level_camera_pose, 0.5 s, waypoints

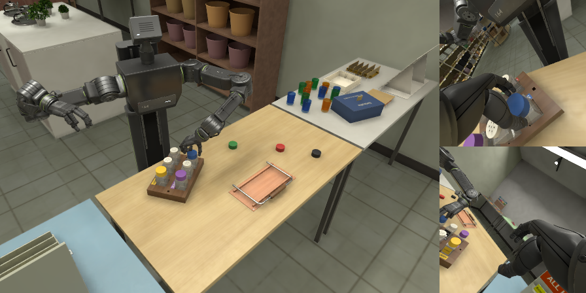R -470 617 894, 47 87 -18, 81 -50 -31, 55, tips 12 6 104, 20 73 105, 5 73 105, -8 34 55, -18 33 50. L -106 862 1061, 0 100 0, 95 0 -31, 54, tips 12 -6 105, 20 -72 105, 5 -73 105, -8 -34 51, -18 -33 46. Base. Camera 970, 1 61 79, 100 -2 0
R382654473547587482581450469055t500500500i500500500m500500500r500500500l500500500 L474716515500600500595500469054t500500500i500500500m500500500r500500500l500500500 B500500500

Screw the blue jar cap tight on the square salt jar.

R382654473547587482581450469054m500501500r500500499 L474715515500600500599500487054i500499500m500499500r500500504l501500503
